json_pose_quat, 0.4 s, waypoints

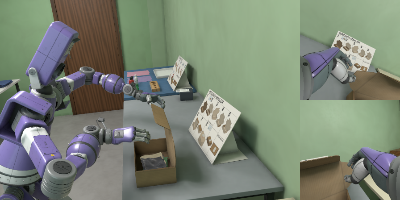R 497 -138 256, 74 39 -55, 66 -59 47, 31, tips 15 24 124, 21 70 125, 4 70 125, -12 71 122. L 605 254 236, 30 -81 -50, -94 -35 0, 32, tips 15 -24 124, 21 -71 125, 4 -70 125, -13 -71 122. Base. Camera 486 -1176 779, 5 94 -33, 99 -8 -9
{"right": {"position": [0.497, -0.138, 0.256], "rotation": [0.027, 0.756, 0.453, 0.472], "gripper": 0.031, "thumb": [0.015, 0.024, 0.124], "index": [0.021, 0.070, 0.125], "middle": [0.004, 0.070, 0.125], "ring": [-0.012, 0.071, 0.122]}, "left": {"position": [0.605, 0.254, 0.236], "rotation": [0.286, 0.710, -0.494, 0.412], "gripper": 0.032, "thumb": [0.015, -0.024, 0.124], "index": [0.021, -0.071, 0.125], "middle": [0.004, -0.070, 0.125], "ring": [-0.013, -0.071, 0.122]}, "base": [0.000, 0.000, 0.000]}

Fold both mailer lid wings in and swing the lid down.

{"right": {"position": [0.527, -0.221, 0.244], "rotation": [-0.163, 0.788, 0.369, 0.464], "index": [0.021, 0.070, 0.126], "middle": [0.004, 0.071, 0.126]}}
